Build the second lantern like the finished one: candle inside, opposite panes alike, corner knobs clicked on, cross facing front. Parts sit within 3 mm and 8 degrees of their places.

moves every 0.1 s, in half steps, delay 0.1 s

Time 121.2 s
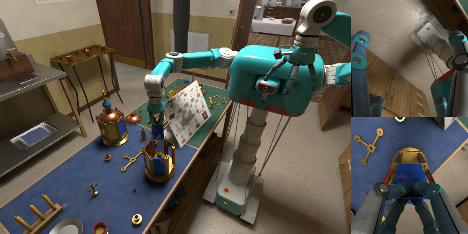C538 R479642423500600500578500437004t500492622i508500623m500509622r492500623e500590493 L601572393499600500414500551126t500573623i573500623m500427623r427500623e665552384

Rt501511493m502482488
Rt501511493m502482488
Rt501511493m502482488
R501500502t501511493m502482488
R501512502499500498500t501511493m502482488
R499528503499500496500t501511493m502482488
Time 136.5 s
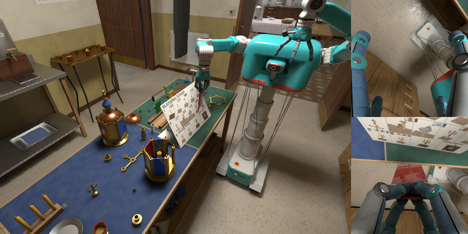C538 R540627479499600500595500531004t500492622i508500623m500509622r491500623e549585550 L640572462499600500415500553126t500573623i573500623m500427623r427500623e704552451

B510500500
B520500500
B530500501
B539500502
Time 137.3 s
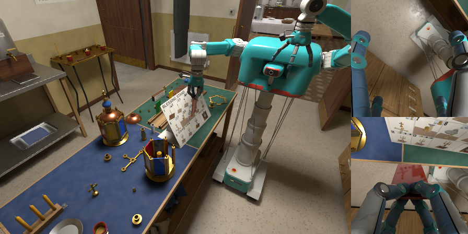C538 R525627455499600500595501531004t500492622i508500623m500509622r491500623e532585523 L626572439499600499415500553126t500573623i573500623m500427623r427500623e687552425

B567501505
B567501504
B566501503
B563501502
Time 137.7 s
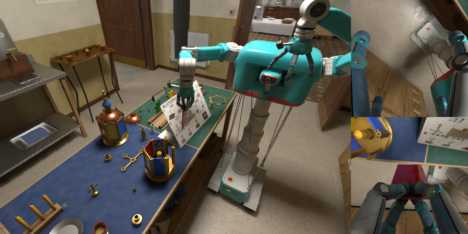C538 R513627431499600500595500532004t500492622i508500623m500509622r491500623e520585503 L613572416499600500415500552126t500573623i573500623m500427623r427500623e677552407

B557502501
B551502500
B542502496
B533502495
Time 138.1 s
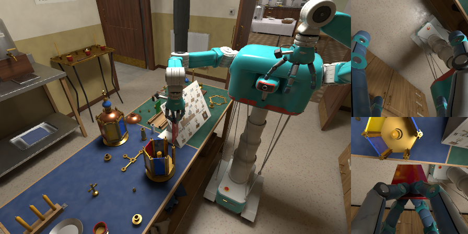C538 R500627406500600501594500534004t500492622i508500623m500509622r491500623e505585476 L600572392499600500414500551126t500573623i573500623m500427623r427500623e664552382

B523502495
B512502495
hold
Rt500511494i480499487m500482488r518499489
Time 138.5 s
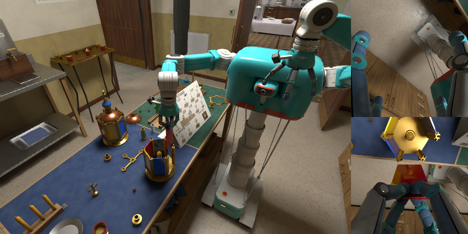C538 R495628399500600501594500533004t500492622i508500623m500509622r491500623e502585472 L595573385499600500414499551126t500573623i573500623m500427623r427500623e659552377

hold
hold
hold
hold
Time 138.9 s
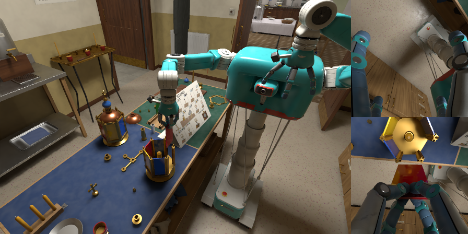C538 R495627400499600500595500533004t500492622i508500623m500509622r491500623e502585472 L595572385499600500414499552126t500573623i573500623m500427623r427500623e659552377

hold
R503506503498498501500 B500500500
R504520500498496501500
R504534500
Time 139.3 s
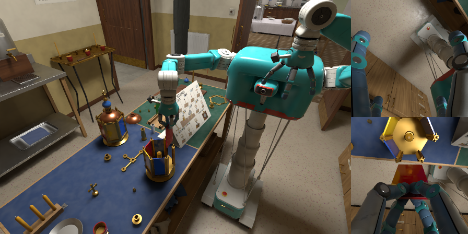C538 R495628400499600500594501533004t500492622i508500623m500509622r491500623e502585472 L596572386499600500414500552126t500573623i573500623m500427623r427500623e659552377

R503538503499498498500
R503532503
R503522501
R503512501
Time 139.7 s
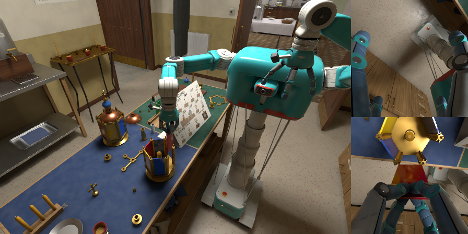C538 R495636400500600499594500535004t500492622i508500623m500509622r491500623e501589473 L595572386499600500414500552126t500573623i573500623m500427623r427500623e659552377

hold
Ri480499487r518499489
Ri480499487r518499489
R501496502i480499487r518499489
